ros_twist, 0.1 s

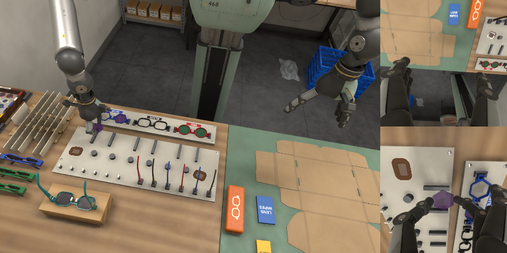R 476 -431 51, 0 -1 -100, -100 -9 0, 39, tips 0 -30 145, 23 92 137, 0 27 146, -23 93 137. L 486 290 327, 0 0 -100, 0 -100 0, 126, tips 0 76 145, 23 -74 147, 0 -74 147, -23 -74 147. Base. Camera 991 -34 815, -61 -4 -79, -16 98 8

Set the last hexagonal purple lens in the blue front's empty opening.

right_twist: {linear: {x: -0.212, y: -0.024, z: -0.004}, angular: {x: 0.02, y: 0.02, z: -0.26}}
right_gripper: {position: 0.024}
right_thumb: {thumb_x: 0.000, thumb_y: 0.000, thumb_z: 0.000}
right_index: {index_x: 0.000, index_y: 0.000, index_z: 0.000}
right_middle: {middle_x: 0.000, middle_y: 0.000, middle_z: 0.000}
right_ring: {ring_x: 0.000, ring_y: 0.000, ring_z: 0.000}
left_twist: {linear: {x: 0.001, y: -0.003, z: 0.000}, angular: {x: 0.00, y: 0.00, z: 0.00}}
left_gripper: {position: 0.126}
left_thumb: {thumb_x: 0.000, thumb_y: 0.000, thumb_z: 0.000}
left_index: {index_x: 0.000, index_y: 0.000, index_z: 0.000}
left_middle: {middle_x: 0.000, middle_y: 0.000, middle_z: 0.000}
left_ring: {ring_x: 0.000, ring_y: 0.000, ring_z: 0.000}
cmd_vel: {linear: {x: 0.000, y: 0.000}, angular: {z: 0.00}}
